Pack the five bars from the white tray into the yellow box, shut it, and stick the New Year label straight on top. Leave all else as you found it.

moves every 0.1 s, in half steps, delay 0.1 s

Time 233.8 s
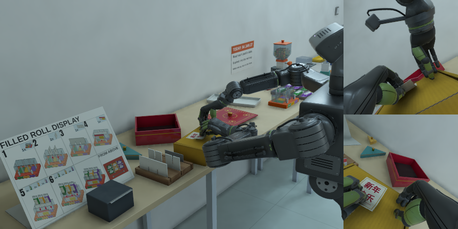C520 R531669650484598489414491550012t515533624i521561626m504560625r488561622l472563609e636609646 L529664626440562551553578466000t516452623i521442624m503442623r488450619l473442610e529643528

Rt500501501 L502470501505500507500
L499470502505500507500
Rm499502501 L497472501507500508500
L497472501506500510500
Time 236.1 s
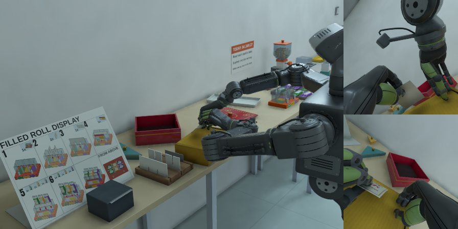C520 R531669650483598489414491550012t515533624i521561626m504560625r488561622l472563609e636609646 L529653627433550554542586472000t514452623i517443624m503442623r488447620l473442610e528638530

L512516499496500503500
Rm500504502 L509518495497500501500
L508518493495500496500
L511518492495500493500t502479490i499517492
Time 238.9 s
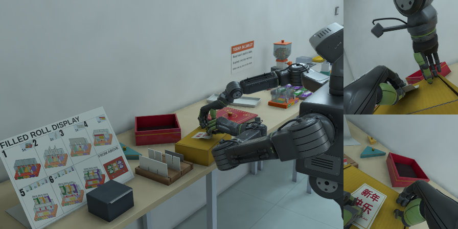C520 R531669650483598489414491550013t515533624i521561626m504561625r488561622l472563609e636609646 L536664626437562547562576481000t514453623i522445623m504442623r488447620l473442610e538649534

hold
hold
R502496496t500501501
R498486490501498498500 Lt509477489
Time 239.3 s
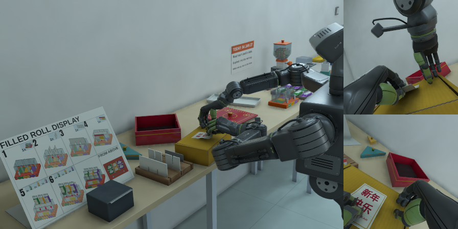C520 R531669650484598489414491550013t515533624i521561626m504561626r488561622l472563609e636609646 L536664626437562547562576481000t514453623i522445623m504442623r488447620l473442610e538649534

R486480473506490496500t500501500m500503502
R473476449512484494500m500498499
R463480429515478492500m500496498e449478482 L500498496
R460490423518474491500e441478476
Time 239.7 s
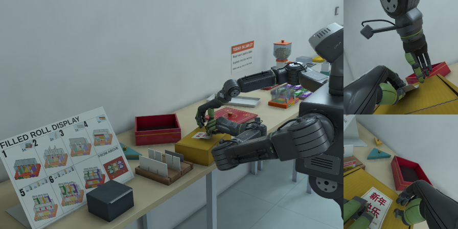C520 R526665642489599495409492540013t515534624i521561626m504562626r488561622l472563609e629606644 L536664626437562547562576481000t514453623i522445623m504442623r488447620l473442610e538649534

R466502437515478492500
R479512456510486494500
R491514478505494498500
R499520493
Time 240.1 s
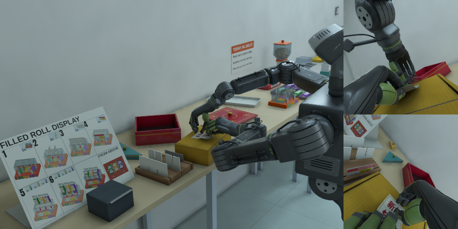C520 R521667632493600502404493528012t515534624i521561626m504560625r488561622l472563609e621605640 L536664626437562547562576481000t514453623i522445623m504442623r488447620l473442610e538650534

R501516498
R501510498
Rt499497501
Lt510477488
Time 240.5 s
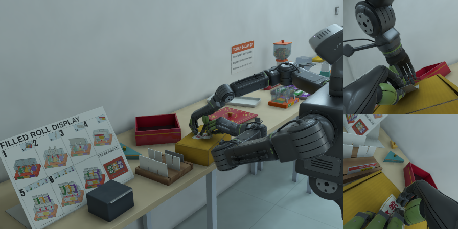C520 R521669632493600502404493529010t515536624i521561626m504560625r488561622l472563609e621606640 L536664626437562547562576481000t514453623i522445623m504442623r488447620l473442610e538650534

Rt500496501
hold
Rt500496501
Lt507482492i499512495m500506497
Rt500495501 Lt503494498i499504499m500502499
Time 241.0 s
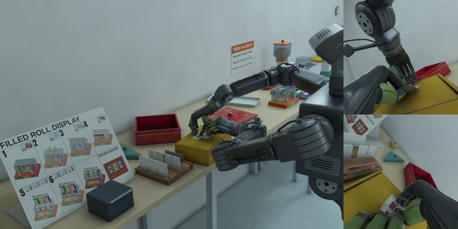C520 R521669632493600502404493528010t515535624i521561626m504560625r488561622l472563609e621606640 L536664626437562547562576481000t515453623i522445623m504442623r488447620l473442610e538650534

Lt500501500i500499500m500499500r500499500l500499500
Lt500503500i500497500m500497500r500496500l500496500
Rt500494501 Lt500504500i500496500m500496500r500495500l500495500
hold
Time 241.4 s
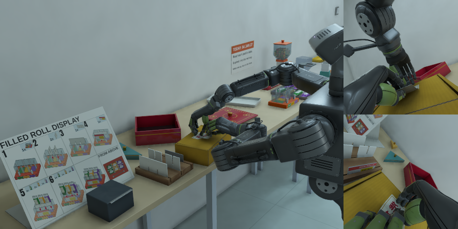C520 R521669632493600502404493528011t515534624i521561626m504560625r488561622l472563609e621606640 L536664626437562547562576481001t514456623i522442624m504439623r488444620l473439610e538650534

Li500501500m500501500
Li500504500m500505500
Rt500494502 Lt501501500
Lm500504500
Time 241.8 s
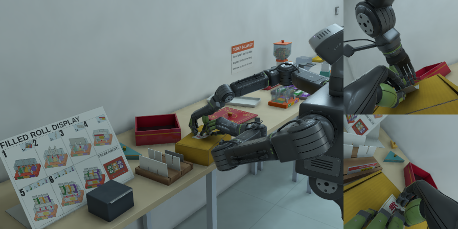C520 R521669632493600502404493528011t515534624i521561626m504560625r488561622l472563609e621606640 L536664626437562547562576481002t514458623i522443624m504441623r488442620l473437610e538650534

hold
hold
hold
hold
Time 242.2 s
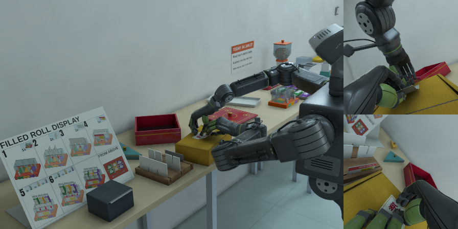C520 R521669632493600502404493528012t515534624i521561626m504560625r488561622l472563609e621606640 L536664626437562547562576481000t514459624i522445624m504443623r488442620l473437610e538650534

hold
Rt501494501 Lt501499500
hold
hold
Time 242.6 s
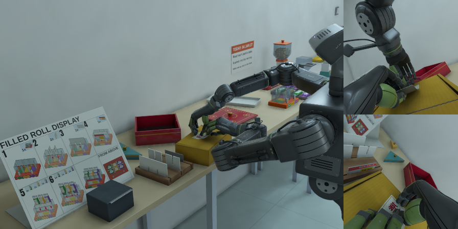C520 R521669632493600502404493528012t515533624i521561626m504560625r488561622l472563609e621606640 L536664626437562547562576481000t514459624i522445624m504443623r488442620l473437610e538650534

hold
L505496494497500501500t501499499
L511496487491502500500
L520496481485506499500m500500499
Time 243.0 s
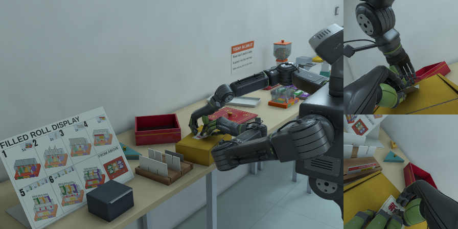C520 R521669632493600502404493528016t516530625i521561626m504560625r488561622l472563609e621606640 L537664625438564545561576478000t515459623i522445624m504443623r488442620l473437610e537650534

Rt499499501 L526494473480508499500e494502488
Rt498503500 L531490459479508499500e495512482
Rt497507499 L531486446479506497500t499498499
Rt497510498 L523482429485504495500
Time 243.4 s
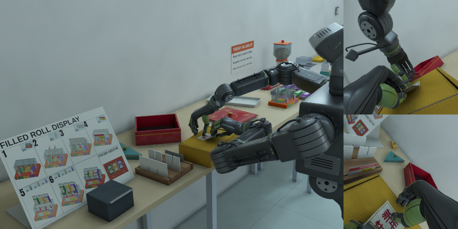C520 R521668632493600501404493528022t517523626i521561626m504560625r488561622l472563609e621605640 L542664618440570539561571466000t516459623i522445624m504443622r488442620l473437610e536651531

Rt497512498 L517476415491502491500
Rt498509498 L497474405492500489500t499498500
R502506501 L478472403491500487500e454492443
R504490502 L457466400491498487500i500500499e446484427
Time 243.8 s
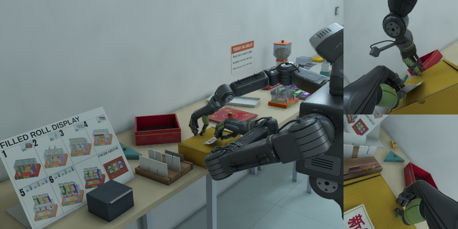C520 R521669632493600502404493528008t514537623i521561626m504560625r488561622l472563609e621606640 L543659598447578534565563459000t514458623i522444624m504443622r488442620l473437610e528651520

R507476503t499499500 L444460400489498486500e446482414
R516478512t500497501 L439460402490500484500e450480405
R526494519t501497501 L443464410491500487500e458476407
R521512517t501497501 L458472435494498490500e468470429
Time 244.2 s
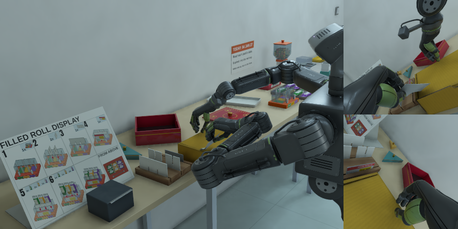C520 R524667635493600502404493529010t514535624i521561626m504560625r488561622l472563609e625604642 L530652577456585528572553454000t514458623i522444623m504443622r488442620l473437610e517647500

R508518506 L474480461t500499500e481474456
R502518501 L488492483t499500500
R500502500 L496498494498500499500t499500500
R500490496 Lt500500499
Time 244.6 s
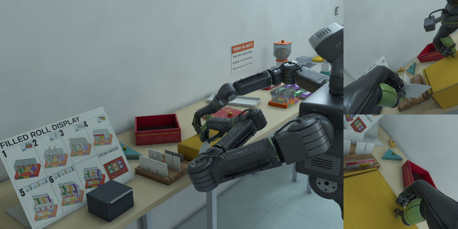C520 R525669636493600502404493529011t515534624i521561626m504560625r488561622l472563609e626605642 L527650572458586527573550454000t514458623i522444623m504443622r488442620l473437610e515644494

R495478487 Lt501500500
R477480460
R465494439
R474512452
